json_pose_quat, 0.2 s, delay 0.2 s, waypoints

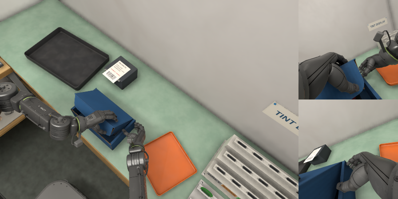R 596 -175 80, 16 88 -45, 92 -30 -25, 55, tips 15 5 105, 18 73 105, 3 73 105, -10 73 102, -23 74 92. L 529 -120 154, 33 -44 -83, -90 12 -42, 57, tips 13 -4 104, 18 -73 105, 4 -74 105, -10 -74 102, -23 -75 92. Base. Camera 318 -401 981, 44 24 -87, 59 -81 7
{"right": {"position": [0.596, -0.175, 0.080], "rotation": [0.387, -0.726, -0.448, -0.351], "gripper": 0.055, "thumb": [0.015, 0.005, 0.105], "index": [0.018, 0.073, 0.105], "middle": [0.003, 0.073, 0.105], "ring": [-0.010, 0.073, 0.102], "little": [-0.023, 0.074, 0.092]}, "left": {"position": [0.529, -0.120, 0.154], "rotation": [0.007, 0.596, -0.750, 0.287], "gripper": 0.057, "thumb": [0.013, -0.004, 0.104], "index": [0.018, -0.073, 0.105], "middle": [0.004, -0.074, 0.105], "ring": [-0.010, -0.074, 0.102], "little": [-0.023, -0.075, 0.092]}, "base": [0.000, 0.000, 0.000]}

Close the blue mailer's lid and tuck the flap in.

{"right": {"position": [0.596, -0.176, 0.073], "rotation": [0.385, -0.724, -0.454, -0.349], "gripper": 0.039, "thumb": [-0.005, 0.012, 0.102], "index": [0.019, 0.073, 0.105], "middle": [0.003, 0.072, 0.104]}, "left": {"position": [0.530, -0.121, 0.144], "rotation": [0.013, 0.597, -0.750, 0.286], "gripper": 0.042, "thumb": [0.011, -0.008, 0.104], "middle": [0.004, -0.072, 0.106], "ring": [-0.010, -0.073, 0.102], "little": [-0.024, -0.075, 0.091]}}
